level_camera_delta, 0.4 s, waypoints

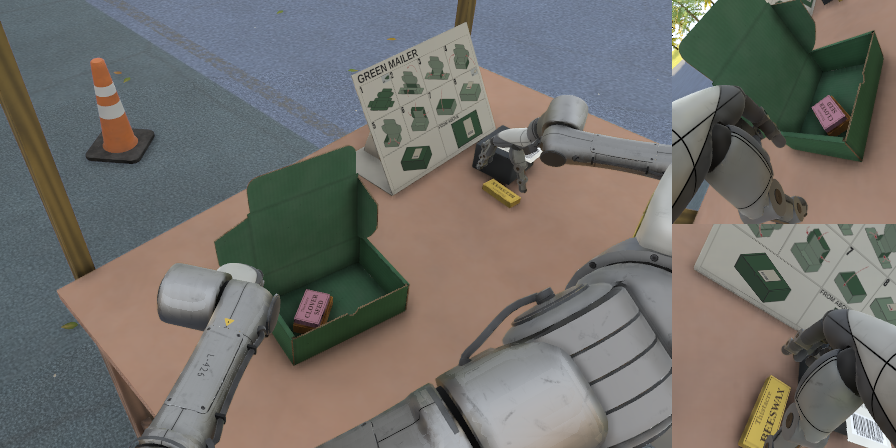R 388 867 1127, 0 100 0, -58 0 82, 104, tips 9 -10 133, 25 110 136, 6 112 135, -11 114 132. L -141 765 615, -4 99 10, -24 9 -97, 39, tips 12 -13 134, 16 -89 136, 7 -47 80, -11 -44 71. Base. Camera 938, 0 67 74, 100 0 0

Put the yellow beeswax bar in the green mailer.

R500543502500500500493t501508501i500497500m500495500r500495500 L499500499500500500499t500499500i500500500m500500500r500500499 B500500500
